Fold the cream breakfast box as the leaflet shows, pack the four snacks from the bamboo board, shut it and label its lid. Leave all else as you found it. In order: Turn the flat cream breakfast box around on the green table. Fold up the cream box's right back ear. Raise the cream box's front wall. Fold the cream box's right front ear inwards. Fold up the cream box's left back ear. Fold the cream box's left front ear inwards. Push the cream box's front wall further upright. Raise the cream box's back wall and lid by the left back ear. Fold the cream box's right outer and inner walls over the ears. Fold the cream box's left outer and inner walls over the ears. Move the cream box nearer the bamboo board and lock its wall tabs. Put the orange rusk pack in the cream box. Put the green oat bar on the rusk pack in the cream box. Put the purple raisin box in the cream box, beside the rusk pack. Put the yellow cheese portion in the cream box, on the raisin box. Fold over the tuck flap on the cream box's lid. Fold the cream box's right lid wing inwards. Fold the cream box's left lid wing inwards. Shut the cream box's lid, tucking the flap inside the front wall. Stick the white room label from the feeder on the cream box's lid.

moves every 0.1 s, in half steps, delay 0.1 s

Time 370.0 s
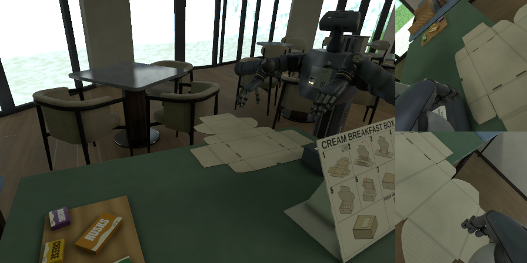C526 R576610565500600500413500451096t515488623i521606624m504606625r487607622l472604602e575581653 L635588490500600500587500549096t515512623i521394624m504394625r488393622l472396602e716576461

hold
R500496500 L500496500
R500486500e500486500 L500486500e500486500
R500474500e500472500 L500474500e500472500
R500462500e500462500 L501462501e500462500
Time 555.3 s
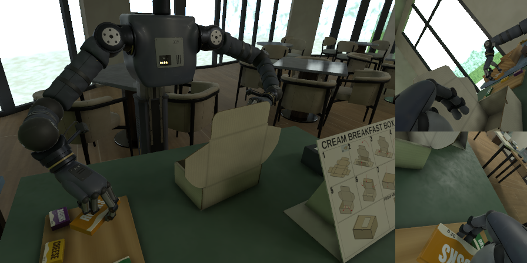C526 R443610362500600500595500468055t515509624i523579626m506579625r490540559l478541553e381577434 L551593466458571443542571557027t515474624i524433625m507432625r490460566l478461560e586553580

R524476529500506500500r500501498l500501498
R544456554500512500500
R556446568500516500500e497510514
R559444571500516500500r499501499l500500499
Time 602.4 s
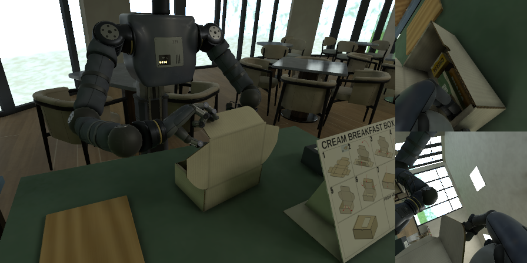C526 R509572396587548513526434570062t515509625i524585625m506588625r490540566l479539560e412582426 L541621441529595489578483561003t512465624i517447624m504446623r490458556l478458550e568588532

R506514503460504501500t491493498i502502501
R506516503462504500500t492493498
R504518504460504498500i502502500
R504518504460504498500t496494499
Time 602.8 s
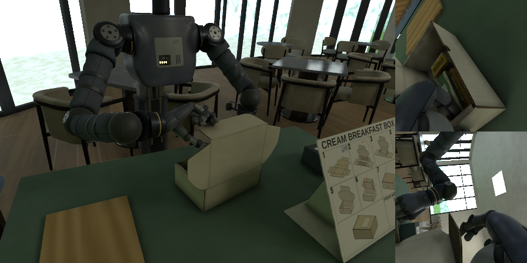C526 R509574398587549496528455585065t510507624i524586626m506588625r490540566l479539560e408583427 L541621441529595489578484561003t512465624i517447624m504446623r490458556l478458550e568588532

R504516502469504499500
R504510499483502499500t503500501i500501500m500499500
Rt505507501i499498500m500496500r500500498l500500499
R506506495t505512501i499496500m500494500r500500497l500500497
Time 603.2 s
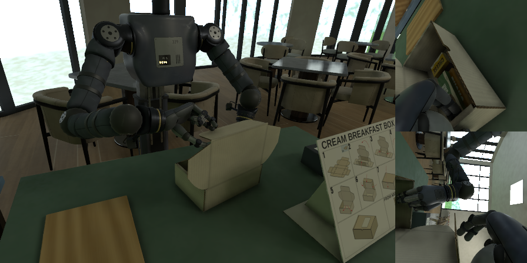C526 R509576398588546485530472591068t510505624i524588626m506587625r490540566l479539560e405583429 L541621441529595489578483561003t512465624i517447624m504446623r490458556l478458550e568588532

Rt504513500i500494500m500495499r500500497
Rt502496500i501500500m500503500r500500501l500500501 L503504497500500500500
Rl500500502
hold
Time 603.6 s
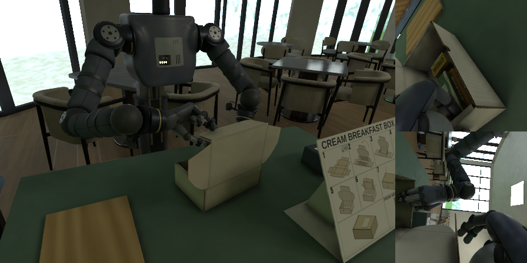C526 R509576398588546486530472591058t515513625i523587626m506584625r490540565l479539558e406583429 L541620441529595489578483561004t512465624i517446624m504446623r490458556l478458550e568588532

L501506499
hold
Ri501499500 L501500499
hold
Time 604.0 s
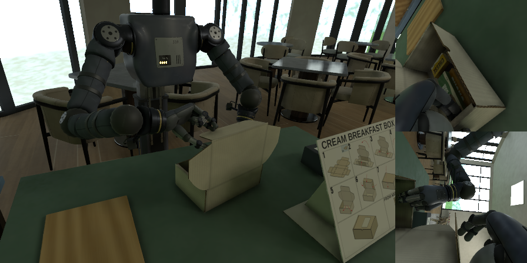C526 R509576398588546486530471591066t515507624i523588625m506587625r490540566l479539559e406583429 L541620440529595489578484561003t513465624i517446624m504446623r490458556l478458550e568588532

hold
L500502500
Ri501498500 Lt506467484r499499500
R489492497508500506500 Lt502484495i502509497m501506497r500499500
R476482495521498511500 Lt500501500i500499500m500499500r500501500
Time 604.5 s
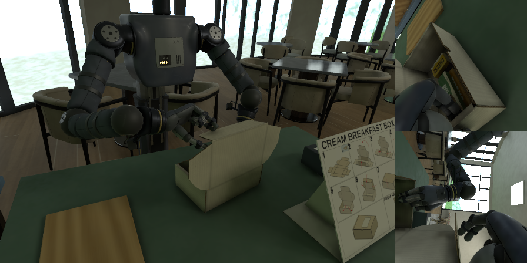C526 R509576398588546486530471591066t515506624i524588625m506587625r490540566l479539559e405583428 L541620440529595489578484561004t513465624i517446624m504446623r490457556l478458550e568588532

R482486495515498508500 Lt500502500i499498500m500498500r500501500
R494496497506498503500i501497500 L500502500t500502500i499497500m499497500
Lt500503499i499496500m499496500
Lt501509500i500489501m500490501r500501502l500501501
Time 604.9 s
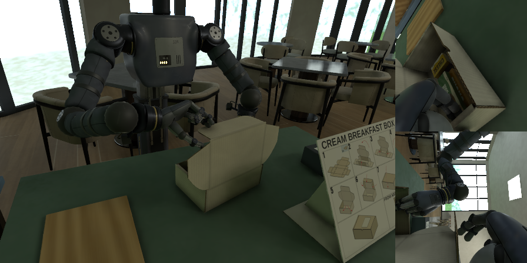C526 R506574397585551492530464588066t515506624i524588625m506587625r490540566l479539559e405581427 L541620440529595489578483561010t512468624i517443625m504443624r490458556l478458550e568588532

R500500500 Lt502511500i502487500m501488501r500501506l501502505
Ri500497500 Lt502508500i504490500m502490501r500501505l501502504
Lt502503500i505494500m502494501l501501506
Li504498501r500500502
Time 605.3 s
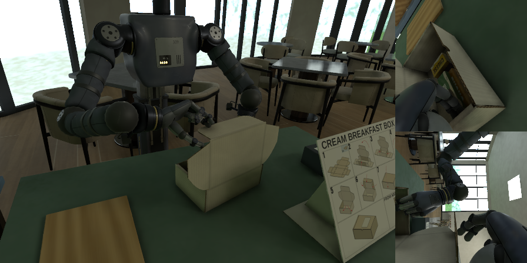C526 R506574398585551492530464588066t515506624i524588625m506587625r490540566l479539559e405581427 L541620440529595489578483561032t514478624i520430625m505431625r490459561l478460555e568588532

R494498497503500503500 L500502500r500500502l500500504
R486492494510498508500 L501508501503500500500i502500500r500500502l500500502
R478488490515496511500 L504512504r500500502
R476486489518496514500 L506514503503500500500r500500502l501500501
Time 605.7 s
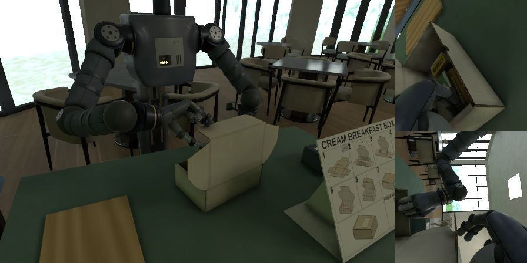C526 R504573397584555495531461587066t515506624i524587625m506587625r490540566l479539559e405579425 L542621441529595490578483561033t515478624i523429625m506429625r490459563l478461559e568588532

R472484485519494518500i500498500 L506514503
R467484476519492524500 Lm501499500r500500503
R465486467520492528500
R463488466518492529500i500500501 Lm501498500r500500504
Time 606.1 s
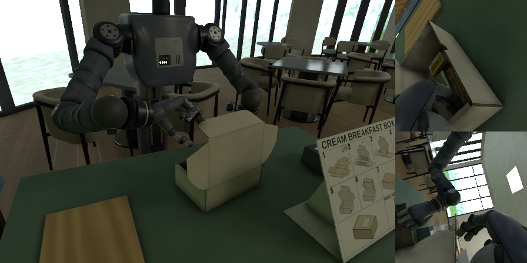C526 R497570393575566507533454582065t515506624i524585625m506587625r490540566l479539559e405572419 L542622441529595490578483560033t515478624i524429625m506430625r490459563l479461559e568588532

R472492472514494525500i500502500
R487496485 Lm500498501r500500505
R499500496501498504500 Lm500498501
R501500499 L504510504r499500506
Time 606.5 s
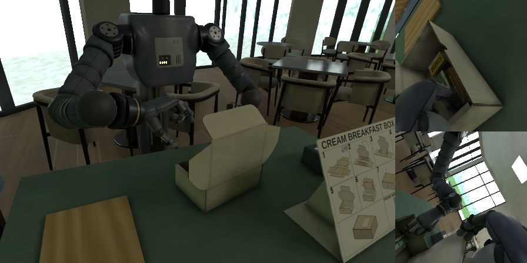C526 R491568389565575516537451579066t515506624i524587625m506587625r490540566l479539559e407567416 L542622441529595490578483560033t515478624i524429625m507429625r490459563l479461559e568588532

L506504503m500498501
L504498502r500500506
L504496502m499500500r500500506
hold
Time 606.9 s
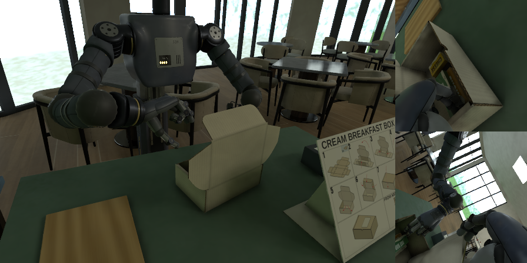C526 R492568389564575516536452580066t515506624i524587625m506587625r490540566l479539559e407567416 L542621441529595490578482560034t515478624i524429625m507427626r490460567l479461560e569587532

Lm500501499
Lr500500502
hold
Lr500500501
hold
R501502499 Lr501500500
hold
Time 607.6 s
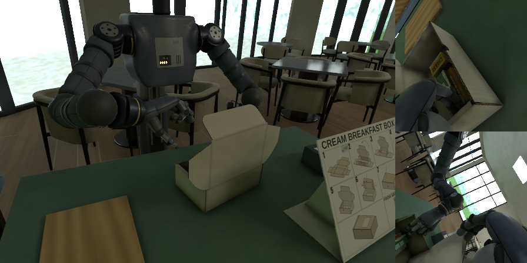C526 R492569389564575516536452580066t515506624i524587625m506587625r490540566l479539559e407567416 L542620441529595491578482560034t515478624i524429625m506428625r490460569l479461560e569587532

Lr500500499
R501502501 Lr500500499
Lr500500498
R500502500501502501500t500503500i500496500m500497500 L501498501
R497506494513508505500t500505500i500494500m500495500 L501474501495502507500
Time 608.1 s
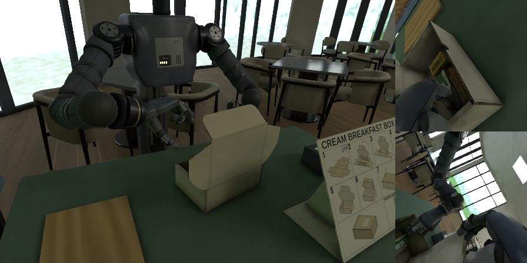C526 R492569389564575516537452580066t515506624i524587625m506587625r490540566l479539559e407567416 L542621441529595491578482560034t515478624i524429625m506428625r491460567l479461560e569587532

R494514487524514508500m500495500 L501448501489504515500r499500499
R491518484529518511500t500505500i500495500m500495500 L500438503488502519500
R491518484532518511500t500504500m500496500 L494442503489498518500
R492518483532518511500t500504500m500497500 L489456502491492517500
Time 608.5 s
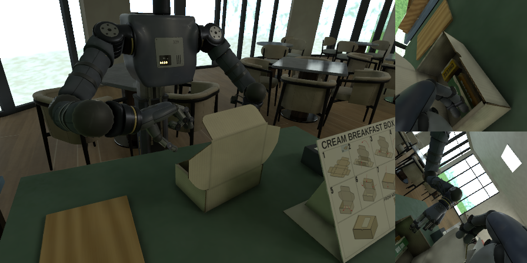C526 R490572387561576523548442566054t515512624i524580625m506581625r490540566l479539559e406568417 L542610442519597484580495560034t515478624i524429625m506428625r490460566l479461560e571585534

R494520484531520510500t500506499i499496500m500497499 L480468499492484515500
R492520485529520511500t500501500i500499500m500499500e486504505 L475480496494474514500
R491520484531518513500e487502504 L469490496494468514500
R491518484532518511500e490504504 L466496496495464513500
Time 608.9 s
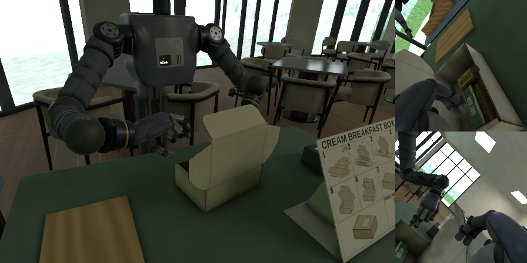C526 R489576383559574532561434543047t515516624i524577625m506578625r490540566l479539559e404569418 L537604441511598481570507571034t515478624i524429625m506428625r490460566l479461560e568589537

R492520485532518511500 L466496496497464511500
R492520485531518510500 L466496496495464513500
R491520484529520511500 L466496496495464513500
R491518484531518513500 L466496496497464511500
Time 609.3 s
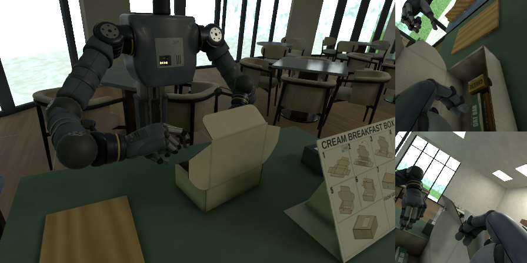C526 R487580380558570541570431518048t515515624i524578625m506578625r490540566l479539559e402571419 L530603440507598480548515587034t515478624i524429625m506428625r490460566l479461560e560595537

R491520484532518511500 L466496496497464511500e441534497
R491520484532518511500 L464498493495464510500
R491520484529518511500 L462498491497464508500
R491520484529520511500 L459500488498464507500
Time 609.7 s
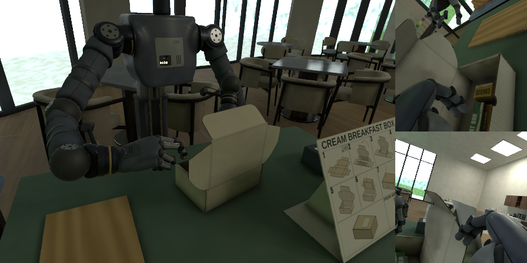C526 R485584377558565550577437492048t515515624i524578625m506578625r490540566l479539559e401572421 L522603438504598478521520596034t515478624i524429625m506428625r490460566l479461560e547602536

R492522485532520511500 L455502484500462506500e438518473
R499520484531516513500 L453504481501462504500e458506463
R506522483532514514500 L453504478501462504500e475498455
R519522482532512514500 L453506478501462504500e480494448
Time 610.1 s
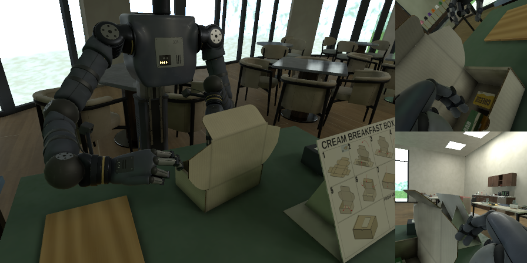C526 R484588374559558556580449469048t515515624i524578625m506578625r490540566l479539559e400573421 L512603435506598480493520598034t515478624i524429625m506428625r490460566l479461560e537604529

R528522483532510517500 L453504478501462504500e466496447
R533522483532508517500 L451504479501462504500e441500453
R535524482532508517500 L451506479503464503500e440496455
R538524482532508517500 L456512481503468503500e460490456
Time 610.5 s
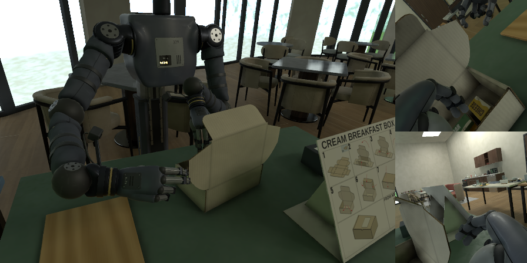C526 R490593370557550565582468452048t515515624i524578625m506578625r490540566l479539559e408571418 L502604431508598483465519592034t515478624i524429625m506428625r490460566l479461560e526603518

R538524482533508518500 L464518481500472503500e478486458
R539524483533508518500 L474528486500478503500e493488471
R536524483530508518500 L483536491501486501500e507490480
R525516488519504512500 L492548497501492501500e526492490
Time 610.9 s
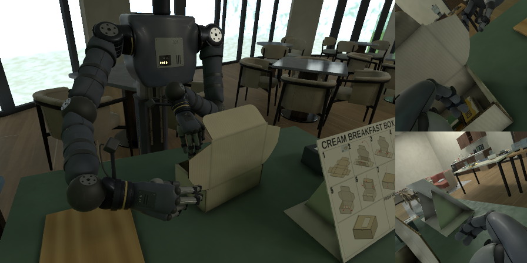C526 R498598367555540573582492443048t515515624i524578625m506578625r490540566l479539559e422566414 L495609427509598485448517584034t515478624i524429625m506428625r490460566l479461560e524601511

R513508494510502505500 L499554499500498500500e540490493
L501536499e530492497
R500500500501500501500 L500514500e511496498
hold
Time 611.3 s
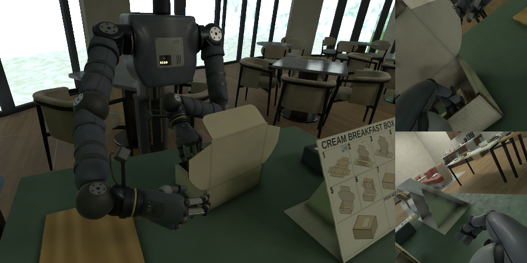C526 R500600366555536575581500441048t515515624i524578625m506578625r490540566l479539559e426564414 L495618426510598486446517583034t515478624i524429625m506428625r490460566l479461560e530599510

hold
R501500501 Lt500498500i500503500m500503500
Lt500496500i500504500m500504500
R500500500 Li500504500m500504500
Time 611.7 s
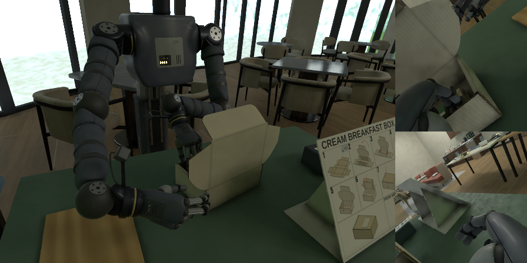C526 R500599366555536575581500441048t515515624i524578625m506578625r490540566l479539559e426564414 L494618427510598486446517583032t515477624i524431625m506430625r490460566l479461560e530599510

Lt500496500i500504500m500504500
Lt500497500i500504500m500504500
Lt500497500i500504500m500504500
Lt500497500i500499500m500504500
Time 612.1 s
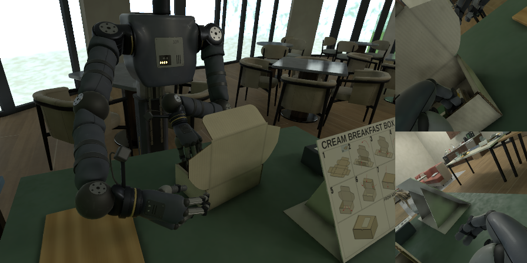C526 R500599366555536575581500441048t515515624i524578625m506578625r490540566l479539559e426564414 L494618427509598486446517583022t515472624i524435625m506435625r490460566l479461560e530599510

Lt500497500i500499500m500504500
Lt500496500m500499500
Lm500499500
Lt500497500
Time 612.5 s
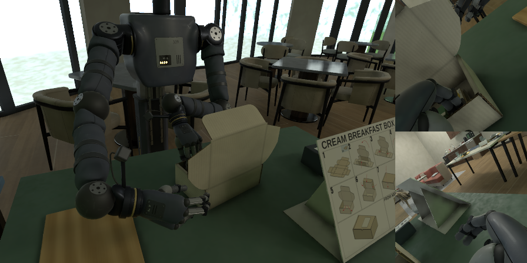C526 R500599366555536575581500441048t515515624i524578625m506578625r490540566l479539559e426564414 L495618427510598486446517583018t515469624i524434625m506436625r490460566l479461560e530599510

Lt500497500
Lt500497500
Lt500497500
Lt500497500
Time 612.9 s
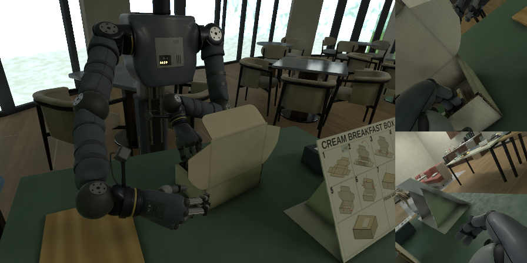C526 R500599366555536575581500441048t515515624i524578625m506578625r490540566l479539559e426564414 L494618427509598486446517583014t516465624i524434625m506436625r490460566l479461560e530599510

Lt499497500
Lt499497500
Lt500497500
Lt500497500
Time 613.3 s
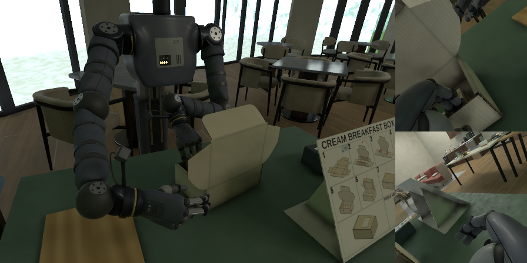C526 R500599366555536575581500441048t515515624i524578625m506578625r490540566l479539559e426564414 L494618427509598486446517583011t515461624i524434625m506436625r490460566l479461560e530599510

Lt500497500
Lt500497500
Lt500498499i500502499m500502499
Lt501487495i499509498m500508497r500499498l500500498
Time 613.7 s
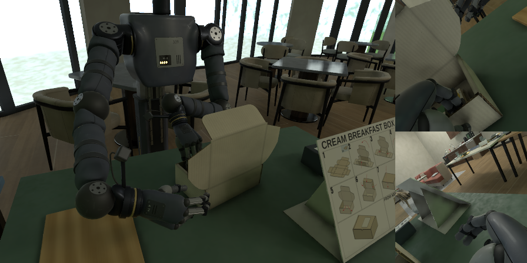C526 R500599366555536575581500441048t515515624i524578625m506578625r490540566l479539559e426564414 L494618427509598486446517583007t515458624i524435625m506436625r490460566l479461560e530599510

Lt500499500i500504500m500505500r501500500l500501500
Li500502501m500498501r500500501
Lt501495498i499502499m499503499r500500501
Lt503480490i498510496m499510495r500500497l500499498
